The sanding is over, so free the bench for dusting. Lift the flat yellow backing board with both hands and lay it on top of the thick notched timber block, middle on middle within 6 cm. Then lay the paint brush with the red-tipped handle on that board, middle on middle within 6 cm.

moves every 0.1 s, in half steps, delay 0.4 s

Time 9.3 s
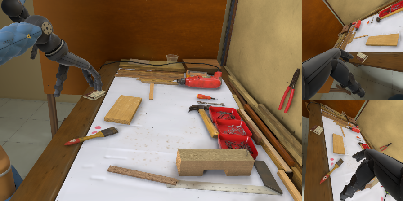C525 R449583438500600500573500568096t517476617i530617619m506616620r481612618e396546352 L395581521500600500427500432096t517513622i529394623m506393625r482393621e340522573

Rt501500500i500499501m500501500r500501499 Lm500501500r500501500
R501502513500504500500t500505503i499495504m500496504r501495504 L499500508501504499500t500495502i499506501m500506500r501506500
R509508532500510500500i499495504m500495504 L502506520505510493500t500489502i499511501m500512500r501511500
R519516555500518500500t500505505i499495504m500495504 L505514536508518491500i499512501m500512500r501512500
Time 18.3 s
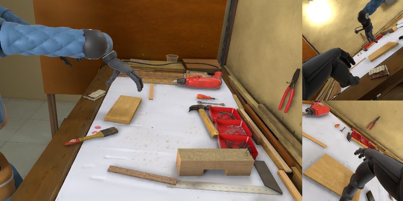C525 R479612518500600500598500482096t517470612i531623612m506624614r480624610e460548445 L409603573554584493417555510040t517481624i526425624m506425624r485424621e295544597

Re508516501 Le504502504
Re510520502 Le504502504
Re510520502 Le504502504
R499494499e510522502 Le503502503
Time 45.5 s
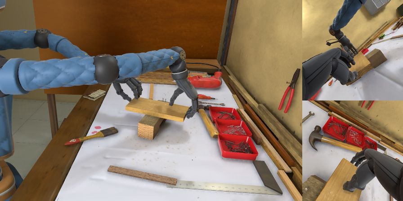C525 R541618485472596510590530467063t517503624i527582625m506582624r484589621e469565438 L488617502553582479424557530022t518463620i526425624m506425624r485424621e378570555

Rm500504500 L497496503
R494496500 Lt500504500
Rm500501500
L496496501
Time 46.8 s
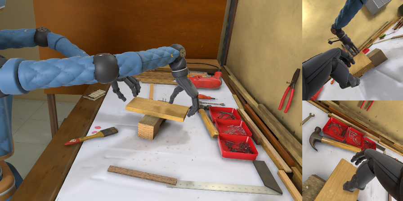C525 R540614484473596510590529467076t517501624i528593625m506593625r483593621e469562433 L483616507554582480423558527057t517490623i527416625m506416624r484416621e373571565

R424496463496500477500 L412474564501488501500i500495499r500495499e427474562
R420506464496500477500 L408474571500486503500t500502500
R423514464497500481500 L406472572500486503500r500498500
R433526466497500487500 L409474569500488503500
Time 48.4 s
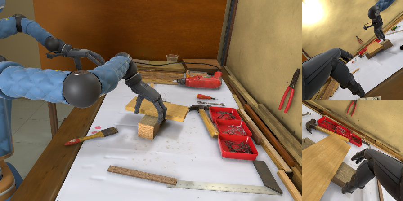C525 R508618468501600505594500466088t517494624i528599625m506599625r483599621e462566397 L438603543554584493417555510096t517513622i529394623m506393624r482393621e332562598

hold
R497512500
R497530500
R497546500e505502512
R499552501499502499500t500503500i500499500m500498500r500497500e506506513
R499546501t500505500i500497500m500495500r500495500e508512515
R497538500r500495500e505512509 L497498500500498500500
R499526499501500499500t500504500i500497500m500495500r500495500e504508507
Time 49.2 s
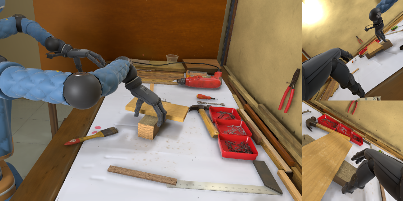C525 R508624468501600505594501466088t517494624i528599625m506599625r483599621e463567398 L438603543554584493417555510096t517513622i529394623m506393624r482393621e332562598

R499516499t500504500i500497500m500495500r500495500e502502506 L496496498
R497506500t500505500m500495500r500495500
Rt500504500i500497500m500495500r500495500
R497498500t500504500m500495500r500495500
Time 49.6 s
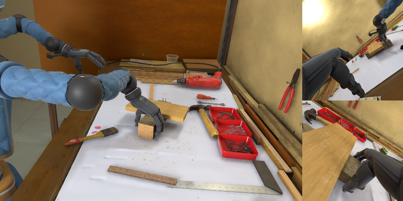C525 R508633468502600505594500465079t517499624i528595625m506594625r483594621e463569399 L438603543554584493417555510096t517513622i529394623m506393624r482393621e332562598

Rt500504500i500498500m500495500r500495500
Rt500504500i500498500m500495500r500495500
Rt500504500i500498500m500499500r500501500
Rt500499500i500498500r500501500
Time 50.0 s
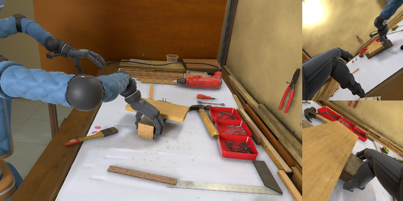C525 R508635468502600505594500465068t517505624i528591625m506587625r484586621e463569400 L438603543554584493417555510096t517513622i529394623m506393624r482393621e332562598

Ri500497500m500501500
hold
Ri500498500
Ri500497500
hold
Ri500497500
Rt500505500i500499500m500498500r500499500
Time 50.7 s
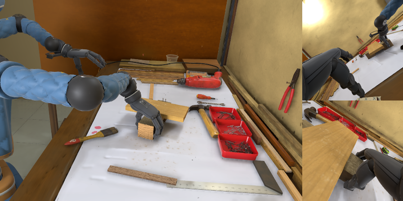C525 R508635468502600505594500465064t517506624i527587625m506586625r484586621e463569400 L438603543554584493417555510096t517513622i529394623m506393624r482393621e332562598

Rt501518499i500493499m500495499r500498500
Rt502529497i499486499m500491499r500496500
R496496496500502500500t502531495i499484498m500490498r500495500
R498496489500506500500t502532494i499481498m500488498
R498496480500512500500r500495500
R497496473500516500500
R495496467499520499500i499483498
R497496463499524499500
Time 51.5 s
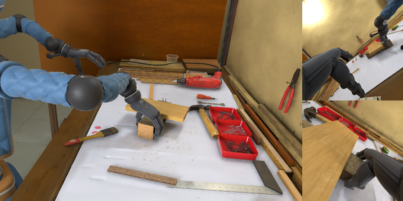C525 R508635468502600505593500464058t516510624i527584625m506585625r484585621e463569399 L438603543554584493417555510096t517513622i529394623m506393624r482393621e332562598

R498496459500526500500
R497496454500530500500t505533494
R499496453500532500500
R500496455500532500500
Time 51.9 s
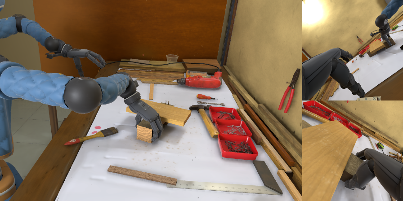C525 R508635462503600505588500453058t515509624i527583625m506584625r484585621e463570397 L438603543554584493417555510096t517513622i529394623m506393624r482393621e332562598

R500496455499532499500
R500496457499530499500
R503496458500530500500
R504496459500532500500
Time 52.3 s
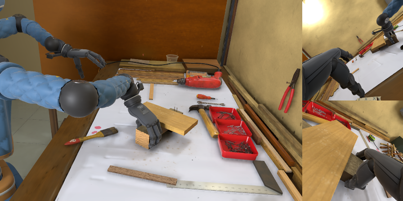C525 R508635452503600505576500435058t515509624i527583625m506584625r484585621e461571394 L438603543554584493417555510096t517513622i529394623m506393624r482393621e332562598

R505496461499532499500
R508496461499532499500t506533494
R508496461500532500500
R510496460500530500500
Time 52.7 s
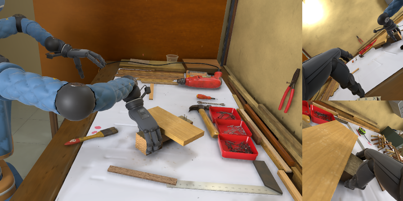C525 R509635443504600504560501420058t515509624i527583625m506584625r484585621e460572391 L438603543554584493417555510096t517513622i529394623m506393624r482393621e332562598

R514496461500530500500
R518496460499532499500
R522496462499532499500e509492516
R529496461500530500500
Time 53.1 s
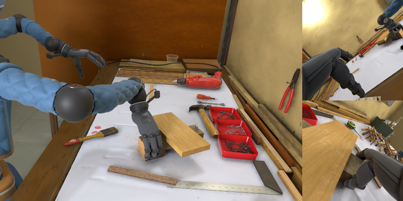C525 R511635435505600503540501408058t516509624i527583625m506584625r484585621e459572390 L438603543554584493417555510096t517513622i529394623m506393624r482393621e332562598

R543496462500528500500
R556496467499526499500
R561496475499518499500
R561496484499510499500
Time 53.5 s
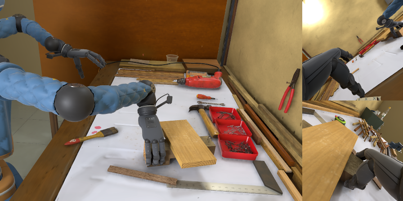C525 R516635425505600501515501401058t516509624i527583625m506584625r484585621e459572391 L438603543554584493417555510096t517513622i529394623m506393624r482393621e332562598

R552496492499506499500
R543496497
R534496499
R527494500
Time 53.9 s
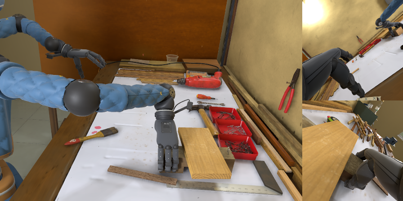C525 R529635419505600500502500400058t517509624i527583625m506584625r484585621e464571400 L438603543554584493417555510096t517513622i529394623m506393624r482393621e332562598

R518494500
R513494499t504527496i499486499m500491499
Rt501510500i500495500m500497500r500499500
R500496500t500499500i500501500m500501500r500501500
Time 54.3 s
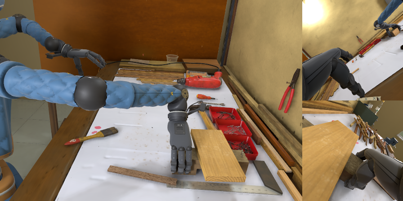C525 R537635418505600500500500400058t517509624i527584625m506584625r484585621e466572406 L438603543554584493417555510096t517513622i529394623m506393624r482393621e332562598

R497498500t500499500i500501500m500501500
Rt500499500i500502500m500502500r500502500
Rt500499500i500502500m500502500r500503500
Rt500495500i500505500m500505500r500505500
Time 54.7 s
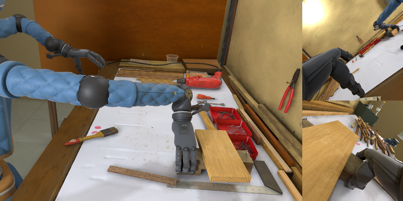C525 R540635418505600500500500400062t517507624i527585625m506586625r484585621e467572410 L438603543554584493417555510096t517513622i529394623m506393624r482393621e332562598

Rt500492500i501508500m500508500r499508500
Rt500494500i501505500m500506500r500505500
hold
hold
hold
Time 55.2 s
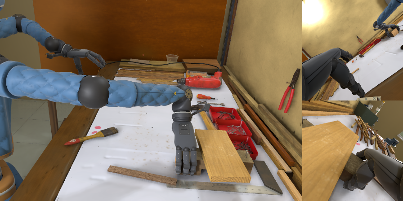C525 R540635418505600500500500400069t517504624i527589625m506589625r484590621e467572410 L438603543554584493417555510096t517513622i529394623m506393624r482393621e332562598

hold
hold
hold
hold
hold
Rt500501500
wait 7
R497492500t500496500i500504500m500503500r500504500
R496472501t500495500i501505500m500505500r500505500
R491448502501498499500t500502500i500497500m500497500r500497500e500478494
R471426515500496500500t500507500i499494500r501493500e494468481
R446418529500494500500t500507500r500495500e489472467
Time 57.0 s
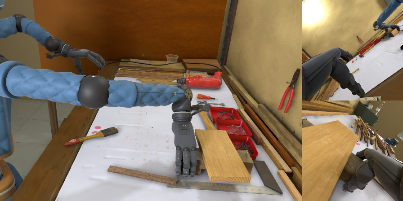C525 R540635418505600500500500400078t517499624i528594625m506595625r483594621e467572410 L438603543554584493417555510096t517513622i529394623m506393624r482393621e332562598

R423436546501486501500t500506500i500497500r500496500e483478459
R407466555500478503500t500512500i499493500m500496499r500496500
R398484560498474504500t500499500i500499500m500499500r500499500
R395496563498474504500t500501500i500499500m500499500r500498500
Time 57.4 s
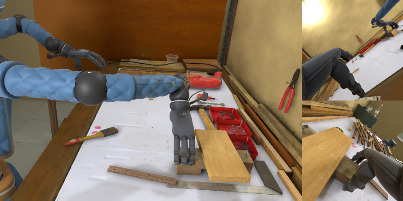C525 R536623421506600500502500400074t517502624i528593625m506593625r483591621e466568406 L438603543554584493417554510096t517513622i529394623m506393624r482393621e332562598

R395498566501474504500t500497499m500497500e498494491
R394498564501472504500i500499500e500480503
R394496564500472506500e502472514 Le501498499
R393498563498474504500t500499500e507474526
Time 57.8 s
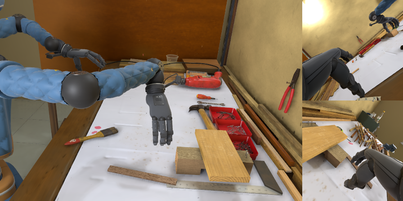C525 R514617435505600500521499402065t517507624i527588625m506590625r484588621e461566396 L438603543554584493417555510096t517513622i529394623m506393624r482393621e332562598

R394500564498474504500e513478539
R395502566498472504500e515474548
R397516562498476504500e519476564
R403532556500482503500
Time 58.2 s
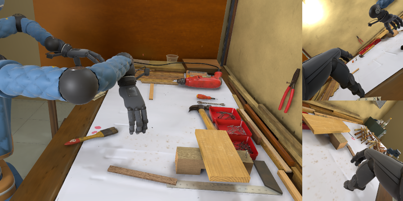C525 R494617447503600501538500408064t517507623i527587625m506587624r484587621e461563396 L438603543554584493417555510096t517513622i529394623m506393624r482393621e332562598

R434546540501488504500
R466550519
R488534505
R494512500
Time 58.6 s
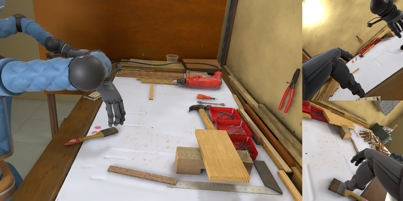C525 R470621462502600500556499417064t517506623i527587625m506587624r484587621e465557409 L438603543554584493417554510096t517513622i529394623m506393624r482393621e333562598

R497500500500500500500
hold
hold
hold
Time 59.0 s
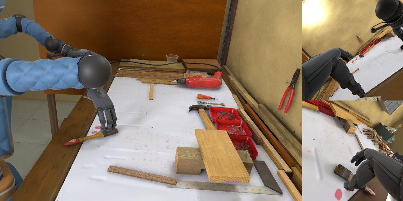C525 R466628465500600500558500418064t517506623i527587625m506587624r484587621e467559414 L438603543554584493417555510096t517513622i529394623m506393624r482393621e333562598

R497496500
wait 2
R490510495
R485524489t500504500i500498500m500497500r500498500
R485532489t500506500i500496500m500495500r500496500
R491532492i500496500m500495500r500495500
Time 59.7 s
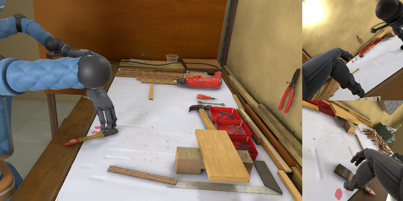C525 R466628465500600500558500418064t517506623i527587625m506587624r484587621e467559414 L438603543554584493417555510096t517513622i529394623m506393624r482393621e332562598

R493528495t500505500i500496500m500495500r500495500
R496520498t500504500i500495500m500495500r500495500
R497508500t500504500m500495500r500495500
Rt500504500i500495500m500495500r500495500
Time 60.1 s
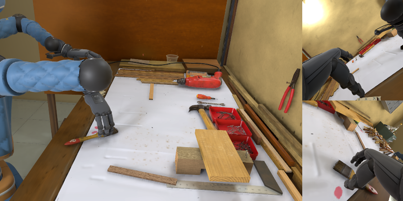C525 R464635463500600500558500418056t517511623i527584625m506583624r484583621e467563414 L438603543554584493417555510096t517513622i529394623m506393624r482393621e333562598

Rt500504500m500495500r500495500
Rm500495500r500494500
Rt500505500i500495500m500495500r501494500
Rm500495500r501494500
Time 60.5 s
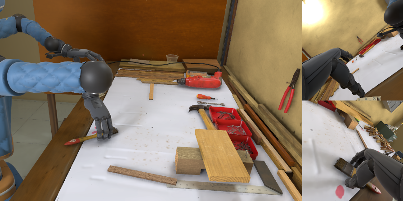C525 R464637463500600500558500418049t517513623i527581625m506577624r485577621e468564415 L438603543554584493417555510096t517513622i529394623m506393624r482393621e333562598

Rt500505500i500495500m500495500r501494500
Rt501505500i499494500m500495500r501494500
Rt501505500m500495500r501494500
Rt501501500i499494500m500501500r501494500
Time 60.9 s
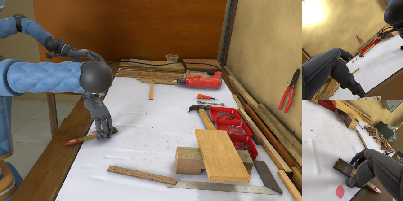C525 R464637463501600500558500418043t516515624i526579625m506571624r485571621e468564415 L438603543554584493417555510096t517513622i529394623m506393624r482393621e333562598

Ri499493500r501494500
Ri499493500r501494499
Rt500501500i499492499r501494499
Ri499491499r501494500
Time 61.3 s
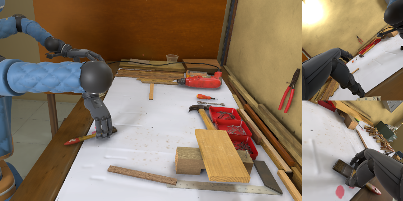C525 R464637463501600500558500418039t516516624i526575625m506567625r486563621e468564415 L438603543554584493417555510096t517513622i529394623m506393624r482393621e333562598

Ri499491499r500500501
Rt500505499i500498499m500499499r499507500
Rt501512498i500495498m500497499
Rt501518497i499491498m500496499
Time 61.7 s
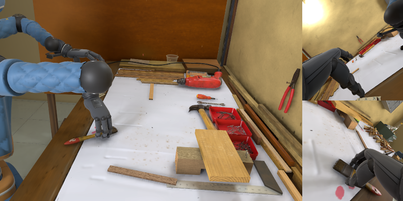C525 R464637463501600500558499418036t517517624i526569625m506569625r487555621e468564415 L438603543554584493417555510096t517513622i529394623m506393624r482393621e333562598

Rt501518497i499489498m500495499
R499494499r500499499e500494503
R499486499t502516497m500494498e499488501
R497466500i499489497r500498499
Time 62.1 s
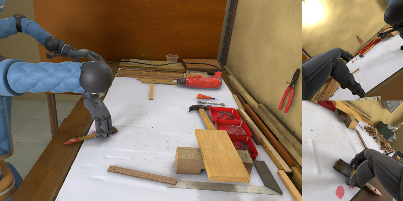C525 R464637463501600500558500418034t517519623i526570625m506568624r486562621e468564415 L438603543554584493417555510096t517513622i529394623m506393624r482393621e333562598

R499446499
R509420498
R522404494500498500500
R546412486500490500500e482474455
